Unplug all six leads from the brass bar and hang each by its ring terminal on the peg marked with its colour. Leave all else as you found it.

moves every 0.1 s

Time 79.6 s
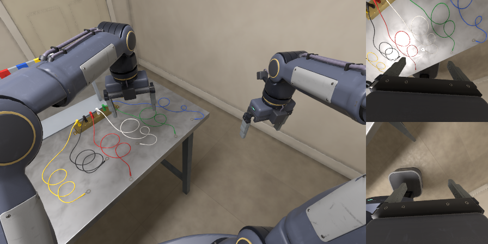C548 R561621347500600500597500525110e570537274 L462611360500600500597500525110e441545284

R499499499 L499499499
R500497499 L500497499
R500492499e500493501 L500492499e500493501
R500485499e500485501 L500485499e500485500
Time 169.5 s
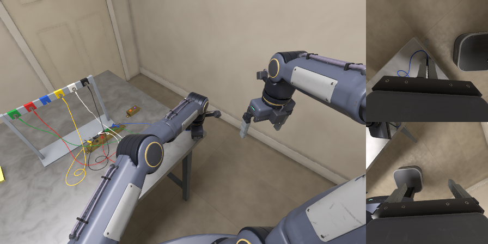C548 R560621347500600500597500525110e570537274 L514680386503600507506507400004e473603316

L490469497
L478455494502503504500
L466451491503506510500
L457452489504508513500
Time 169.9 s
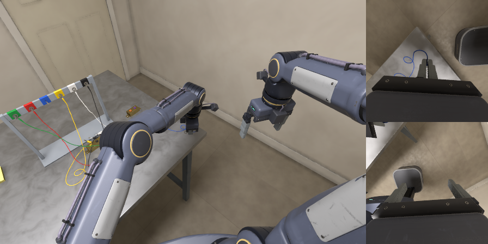C548 R561621347500600500597500525110e570537273 L506665384497599510502510401004e467587314

L451457488504508514500
L446462487504508515500
L444465487504508516500
L441467487504509516500
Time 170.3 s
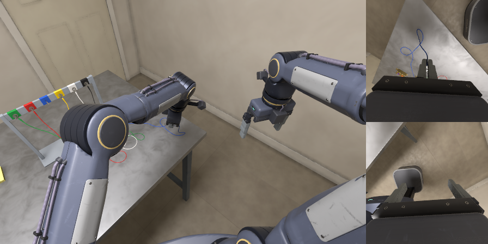C548 R561621347500600500597500525110e570537274 L485649380479596518487515402004e459568306

L442470488504508516500
L439472488505508517500
L440474488505508517500
L440476489504508517500
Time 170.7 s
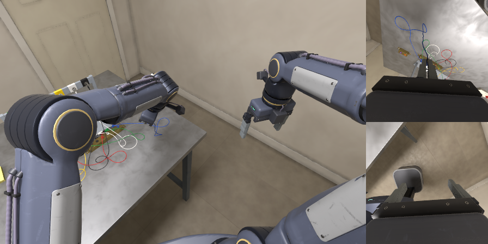C548 R561621347500600500597500525110e570537274 L461638376460587528472517406004e451554296

L438476489504508517500
L439479489505507516500
L438480489505507516500e481484478
L438481490505508517500
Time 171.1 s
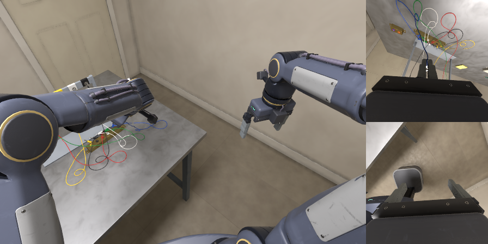C548 R561621347500600500597500525110e570537274 L436629372445574538458515411004e443546286

L437482491504508517500
L437483492504508516500
L437485493505507516500
L438488496505508516500
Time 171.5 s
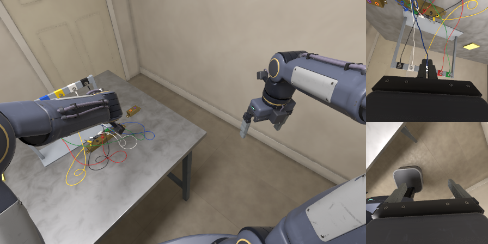C548 R561621347500600500597500525110e570537274 L410622369435557549445509417004e437542278

L439490499505508516500
L451494503504507514500
L465497506503506511500
L482499505
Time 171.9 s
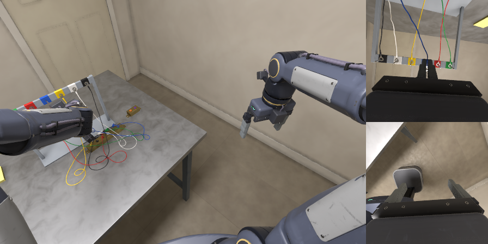C548 R561621347500600500597500525110e570537274 L390620370431541559436502423004e433542278

L493499501501501503500
L500499499
hold
hold
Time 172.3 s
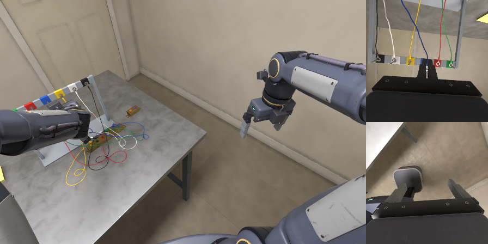C548 R561621347500600500597500525110e570537274 L388620371430539560435501424004e432543279

hold
L501499499
hold
hold
hold
